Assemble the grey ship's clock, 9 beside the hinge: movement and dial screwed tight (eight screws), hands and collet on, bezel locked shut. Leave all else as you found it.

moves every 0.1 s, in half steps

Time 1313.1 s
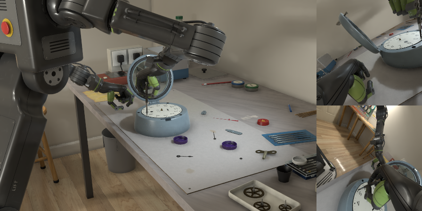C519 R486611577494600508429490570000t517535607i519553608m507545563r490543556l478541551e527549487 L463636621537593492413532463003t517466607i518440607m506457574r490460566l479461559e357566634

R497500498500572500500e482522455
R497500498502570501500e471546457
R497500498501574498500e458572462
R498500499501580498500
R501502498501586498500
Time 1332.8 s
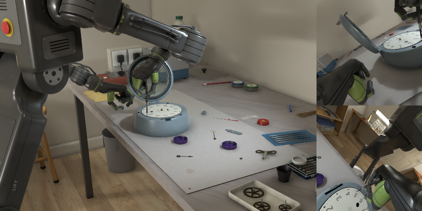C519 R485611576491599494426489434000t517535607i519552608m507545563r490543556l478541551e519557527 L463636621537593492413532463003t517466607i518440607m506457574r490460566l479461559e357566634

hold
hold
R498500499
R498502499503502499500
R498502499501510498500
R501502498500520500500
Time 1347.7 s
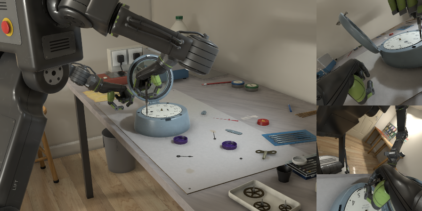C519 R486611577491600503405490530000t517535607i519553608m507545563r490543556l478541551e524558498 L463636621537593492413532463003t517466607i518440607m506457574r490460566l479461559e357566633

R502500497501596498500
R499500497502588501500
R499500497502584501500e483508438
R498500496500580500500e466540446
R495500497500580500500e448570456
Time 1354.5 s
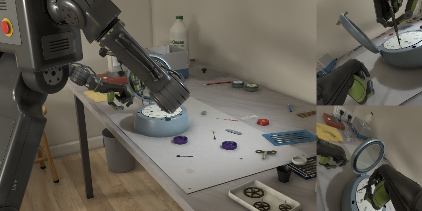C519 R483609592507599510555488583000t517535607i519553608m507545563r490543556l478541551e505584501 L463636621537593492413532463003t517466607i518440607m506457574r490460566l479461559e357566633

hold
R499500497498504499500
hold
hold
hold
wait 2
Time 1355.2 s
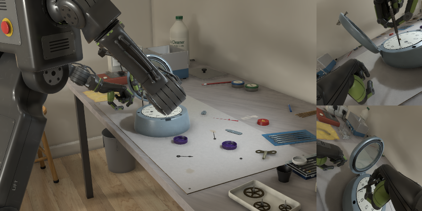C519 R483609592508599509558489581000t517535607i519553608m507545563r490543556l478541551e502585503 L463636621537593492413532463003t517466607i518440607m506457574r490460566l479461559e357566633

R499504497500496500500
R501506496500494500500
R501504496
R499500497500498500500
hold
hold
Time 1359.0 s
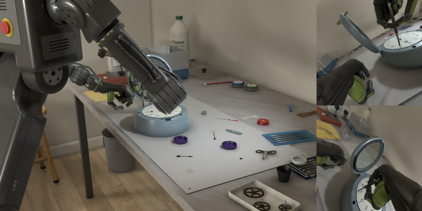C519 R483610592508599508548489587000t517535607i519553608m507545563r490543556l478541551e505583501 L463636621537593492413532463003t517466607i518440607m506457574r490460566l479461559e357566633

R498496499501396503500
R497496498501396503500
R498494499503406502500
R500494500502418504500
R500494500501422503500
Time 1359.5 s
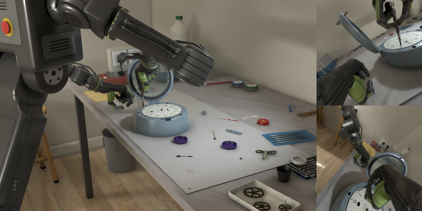C519 R483610592498599510462490592000t517535607i519553608m507545563r490543556l478541551e521563495 L463636621537593492413532463003t517466607i518440607m506457574r490460566l479461559e357566633

R499494502502422501500
R499496502502424501500
R497496501501418503500
R496496499501406503500
R494496501501398503500
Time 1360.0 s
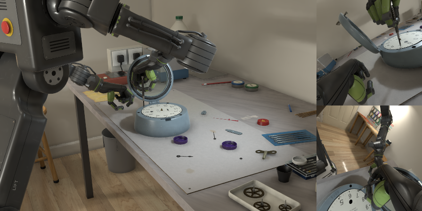C519 R482610592491599506409489540000t517535607i519553608m507545563r490543556l478541551e523559510 L463636621537593492413532463003t517466607i518440607m506457574r490460566l479461559e357566633

R494498501500394500500
R496498499500394500500
R497498498500396500500
R498498496500422500500e470480581
R498498496498464499500
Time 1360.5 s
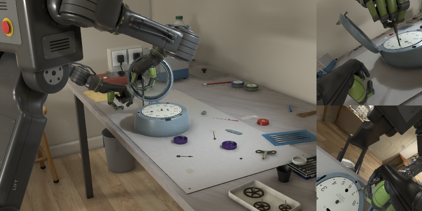C519 R481610592488599496413488452000t517535607i519553608m507545563r490543556l478541551e515557536 L463636621537593492413532463003t517466607i518440607m506457574r490460566l479461559e357566633

R501498496
hold
hold
hold
hold
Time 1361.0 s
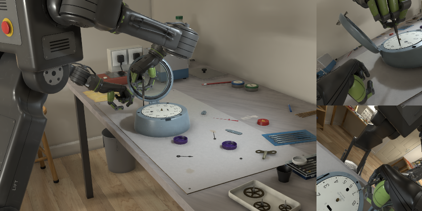C519 R482609592489599495414488450000t517535607i519553608m507545563r490543556l478541551e514556537 L463636621537593492413532463003t517466607i518440607m506457574r490460566l479461559e357566633

hold
hold
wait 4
R498502496501498498500
R497506493
R498504496500498500500
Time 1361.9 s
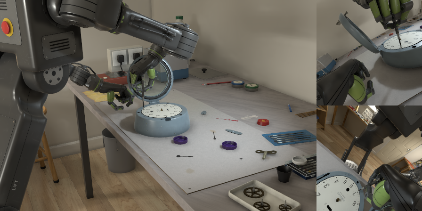C519 R481611591490599495415489449000t517535607i519553608m507545563r490543556l478541551e514556537 L463636621537593492413532463003t517466607i518440607m506457574r490460566l479461559e357566633

R499500497
hold
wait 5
R498500499
R498502499500502500500
R498502499500508500500
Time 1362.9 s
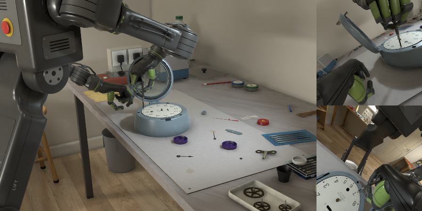C519 R481611591490599495414489449000t517536607i519553608m507545563r490543556l478541551e514557537 L463636621537593492413532463003t517466607i518440607m506457574r490460566l479461559e357566633

R499500497500522500500
R501500498500548500500
R501500498501572498500
R502500497501588498500
R504500498502600501500e529508395
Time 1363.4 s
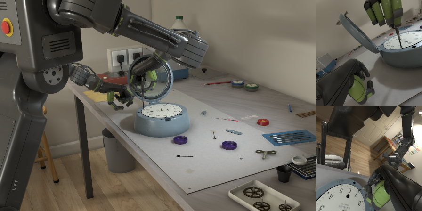C519 R482611592490599502401490506000t517535607i519553608m507545563r490543556l478541551e519560523 L463636621537593492413532463003t517466607i518440607m506457574r490460566l479461559e357566633

R504500498502604501500t503513493
R504500498500604500500
R501502498500598500500
R498502499502588501500e497514433
R497500498502582501500e473548443
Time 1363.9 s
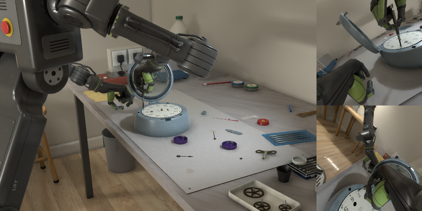C519 R483611592495599510442489581000t517535607i519553608m507545563r490543556l478541551e523560499 L463636621537593492413532463003t517466607i518440607m506457574r490460566l479461559e357566633

R497502498501584498500e455572453
R498502499501586498500
R499502497501592498500e440576489
R499502497501598498500
R498502499501602498500
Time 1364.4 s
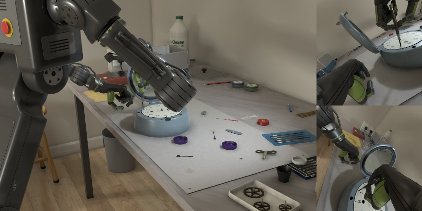C519 R483611591504599511522488597000t517535606i519553608m507545563r490543556l478541551e508580493 L463636621537593492413532463003t517466607i518440607m506457574r490460566l479461559e357566633

R500502500501606498500
R498502499498606499500
R497504498498602499500
R495502497499566497500
R496502495499526497500
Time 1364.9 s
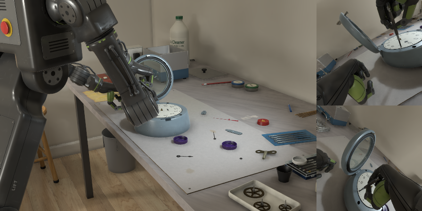C519 R483611591511599505584488553000t517535607i519553608m507545563r490543556l478541551e484596509 L463636621537593492413532463003t517466607i518440607m506457574r490460566l479461559e357566634

R501502496e500498507
hold
hold
hold
R500498500
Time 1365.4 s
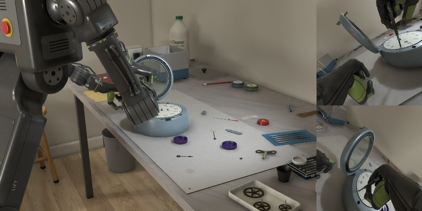C519 R483611591511599505584488552000t517535607i519553608m507545563r490543556l478541551e484596510 L463636621537593492413532463003t517466607i518440607m506457574r490460566l479461559e357566633

R502494501497492501500
R502492501499456502500
R501492498500416500500
R501494496500396500500e603440422
R499494497502392501500
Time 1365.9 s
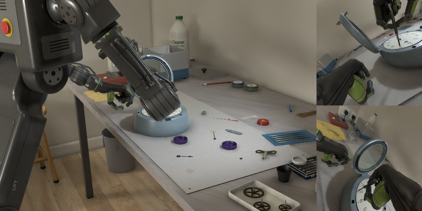C519 R483610592507599509538489592000t518535607i519553608m507545563r490543556l478541551e498589499 L463636621537593492413532463003t517466607i518440607m506457574r490460566l479461559e357566633

R498496499501394503500
R498496499501396503500
R498494499501404503500
R500494500501410503500
R499496502501412503500
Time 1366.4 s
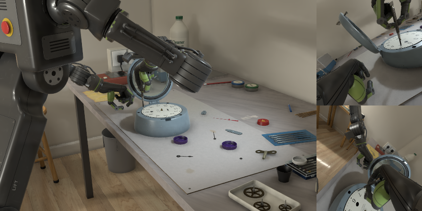C519 R483610592497600509451491586000t518535607i519553608m507545563r490543556l478541551e518568495 L463636621537593492413532463003t517466607i518440607m506457574r490460566l479461559e357566633

R499496502501412503500
R497496501502410504500
R496496499501402503500
R494496501502396501500
R494498501502394501500
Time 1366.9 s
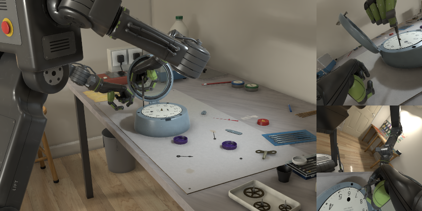C519 R482610592490599504402489515000t518535607i519553608m507545563r490543556l478541551e519564514 L463636621537593492413532463003t517466607i518440607m506457574r490460566l479461559e357566633

R496498499500392500500
R497498498498390499500
R497498498498400499500e463470603
R497498498498436499500
R499498497
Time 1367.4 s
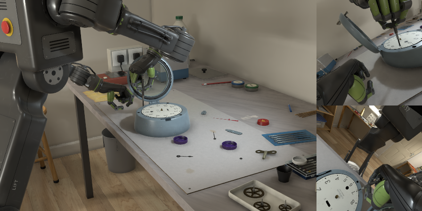C519 R481610592490599494420488441000t518535607i519553608m507545563r490543556l478541551e512559539 L463636621537593492413532463003t517466607i518440607m506457574r490460566l479461559e357566633

hold
hold
hold
hold
hold
hold
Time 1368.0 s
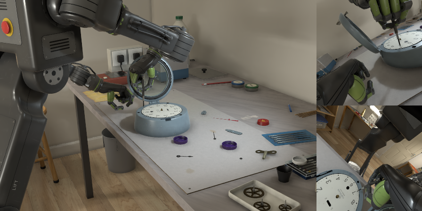C519 R481610592490599494420489441000t518535607i519553608m507545563r490543556l478541551e511559540 L463636621537593492413532463003t517466607i518440607m506457574r490460566l479461559e357566633

hold
R498500496501524498500
R497502493501544498500
R500502493502534501500
hold
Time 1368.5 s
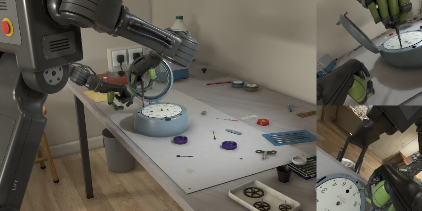C519 R481611591490599497409489459000t518535607i519553608m507545563r490543556l478541551e514561533 L463636621537593492413532463003t517466607i518440607m506457574r490460566l479461559e357566633

R500498500
hold
hold
hold
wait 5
Rt501513493
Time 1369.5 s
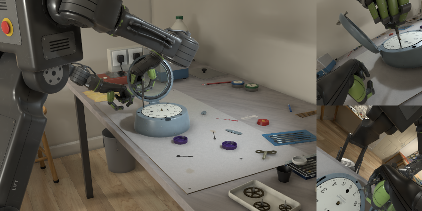C519 R481611591490599497409489459000t518535607i519553608m507545563r490543556l478541551e514561533 L463636621537593492413532463003t517466607i518440607m506457574r490460566l479461559e357566633

hold
hold
R499500497
R499502497500502500500
R499502497500510500500
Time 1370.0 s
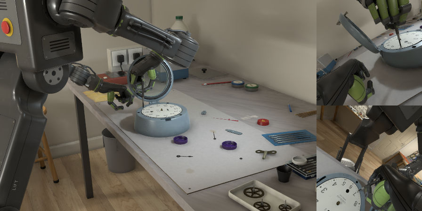C519 R481611591489599497409489460000t517535607i519553608m507545563r490543556l478541551e514561533 L463636621537593492413532463003t517466607i518440607m506457574r490460566l479461559e357566633

R499500497500520500500
R501500498500544500500e518504459
R501500498500568500500
R502500497500586500500
R502500497500596500500
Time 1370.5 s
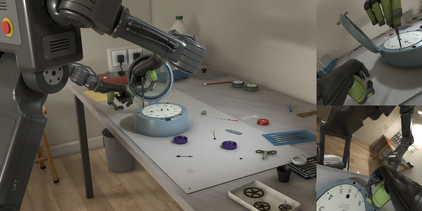C519 R482611592490599502401490507000t517535607i519553608m507545563r490543556l478541551e519563519 L463636621537593492413532463003t517466607i518440607m506457574r490460566l479461559e357566633

R504500498500600500500
R503500499501600498500
R501502498501596498500
R497502498502592501500e478536432
R498502496502590501500e459558446
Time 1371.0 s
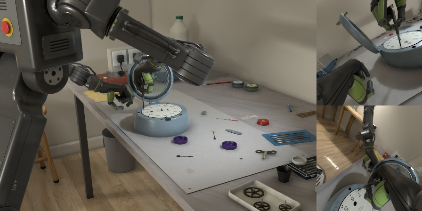C519 R483611592496599509444490582000t517535607i519553608m507545563r490543556l478541551e519567496 L463636621537593492413532463003t517466607i518440607m506457574r490460566l479461559e357566633

R498502496501590498500
R498502499501592498500
R498502499501596498500
R499502497501600498500
R499502497501602498500
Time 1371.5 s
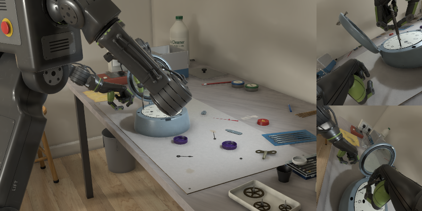C519 R483611592504599510526489596000t517536606i519553608m507545563r490543556l478541551e503585494 L463636621537593492413532463003t517466607i518440607m506457574r490460566l479461559e357566634

R498502499498604499500
R497502498498602499500
R495502497499580497500
R497502498499540497500
hold
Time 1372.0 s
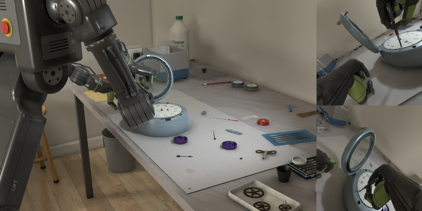C519 R483611591510599505584488553000t517536606i519553608m507545563r490543556l478541551e481597509 L463636621537593492413532463003t517466607i518440607m506457574r490460566l479461559e357566634

hold
R501502496
R499500497
R500494500497500501500
R502492501497476501500
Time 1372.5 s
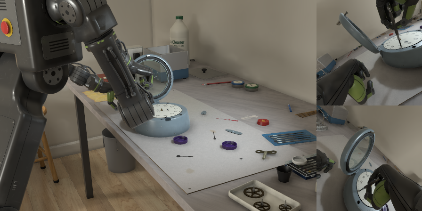C519 R483611591510599504584489553000t517536607i519553608m507545563r490543556l478541551e481597510 L463636621537593492413532463003t517466607i518440607m506457574r490460566l479461559e357566633

R502492501500434500500e565474452
R502494497500404500500e597454427
R501494496500394500500
R498494496501392503500
R497496498501394503500
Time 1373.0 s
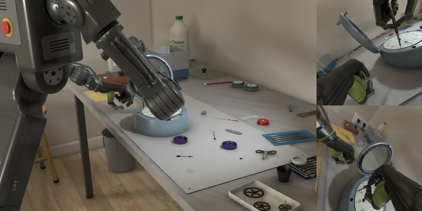C519 R483610592505599509519490598000t517536607i519553608m507545563r490543556l478541551e503584495 L463636621537593492413532463003t517466607i518440607m506457574r490460566l479461559e357566633

R497496501501398503500
R500496500501404503500
R502494501501406503500
R499494502501406503500
R497494501502406504500
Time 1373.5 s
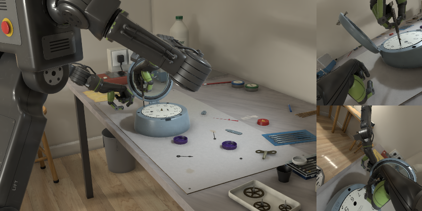C519 R483610592496600508434492575000t517536607i519553608m507545563r490543556l478541551e519567499 L463636621537593492413532463003t517466607i518440607m506457574r490460566l479461559e357566633

R496496499502402504500
R496498502502396501500
R494498501500392500500
R496498499500392500500
R496498499500392500500
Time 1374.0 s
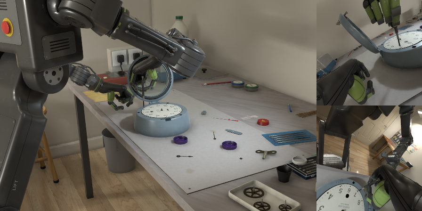C519 R482610592490599501401490489000t517536607i519553608m507545563r490543556l478541551e516564524 L463636621537593492413532463003t517466607i518440607m506457574r490460566l479461559e357566633

R495498497500394500500e467466608
R497496498498428499500e480464573
R501496498499470497500
hold
R501500496
